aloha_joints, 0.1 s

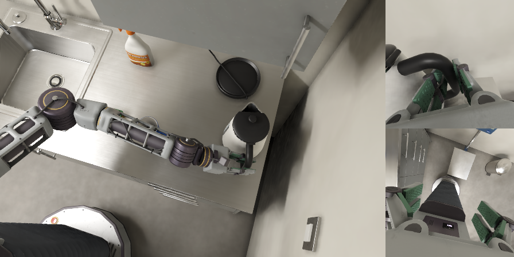R joints 137 24 -91 103 -44 97 -98, 352 24 1393, 0 0 -100, 0 -100 0, 112. L joints 38 70 -43 82 40 -27 41, 752 609 1048, 87 16 -46, 20 -98 3, 24. Torso joints 432. Camera 689 384 2035, -14 29 -95, 95 30 -5
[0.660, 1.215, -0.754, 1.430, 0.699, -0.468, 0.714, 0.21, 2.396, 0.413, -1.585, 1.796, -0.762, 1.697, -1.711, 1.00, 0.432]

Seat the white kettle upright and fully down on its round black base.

[0.654, 1.211, -0.749, 1.439, 0.644, -0.486, 0.723, 0.00, 2.397, 0.416, -1.585, 1.799, -0.762, 1.696, -1.710, 1.00, 0.432]
